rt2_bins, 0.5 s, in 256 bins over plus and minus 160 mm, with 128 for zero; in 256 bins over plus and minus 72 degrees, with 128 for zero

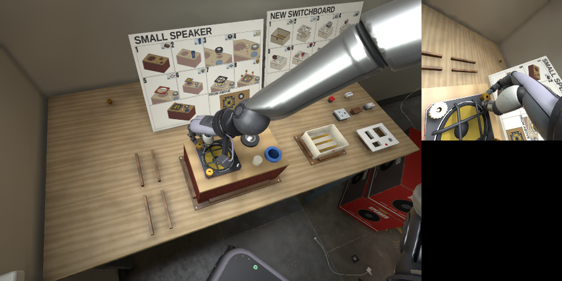R 487 -192 144, 0 1 -100, 100 5 0, 5, tips 9 26 104, 13 50 104, 5 37 53, -8 36 47. Base. Camera 338 49 630, 23 -47 -85, -82 -57 9

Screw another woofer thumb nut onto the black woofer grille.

0 128 128 128 128 127 25 255 129 129 127 128 128 128 128 128 128 128 128 128 128 128 128
